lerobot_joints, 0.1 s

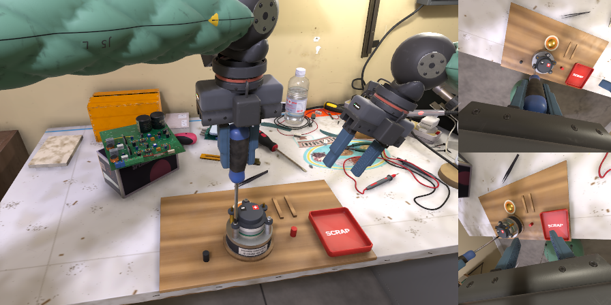R joints 125 77 -115 123 111 -71 64, 627 -362 923, 15 39 -91, -33 -84 -42, 60. L joints 114 15 -95 99 -68 87 66, 668 -150 991, 0 0 -100, -28 -96 0, 29. Torso joints 452. Camera 342 65 1261, 71 -43 -56, -52 -86 1
{"right_j1.pos": 124.6, "right_j2.pos": 77.1, "right_j3.pos": -114.5, "right_j4.pos": 122.7, "right_j5.pos": 111.4, "right_j6.pos": -70.9, "right_j7.pos": 64.1, "right_grip.pos": 54, "left_j1.pos": 113.5, "left_j2.pos": 14.8, "left_j3.pos": -95.3, "left_j4.pos": 98.7, "left_j5.pos": -67.6, "left_j6.pos": 87.2, "left_j7.pos": 65.9, "left_grip.pos": 26, "t1.pos": 452.5}

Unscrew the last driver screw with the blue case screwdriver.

{"right_j1.pos": 124.6, "right_j2.pos": 77.1, "right_j3.pos": -114.5, "right_j4.pos": 122.7, "right_j5.pos": 111.5, "right_j6.pos": -71.0, "right_j7.pos": 64.1, "right_grip.pos": 54, "left_j1.pos": 116.7, "left_j2.pos": 14.4, "left_j3.pos": -99.2, "left_j4.pos": 98.7, "left_j5.pos": -64.9, "left_j6.pos": 84.2, "left_j7.pos": 92.6, "left_grip.pos": 0, "t1.pos": 451.8}
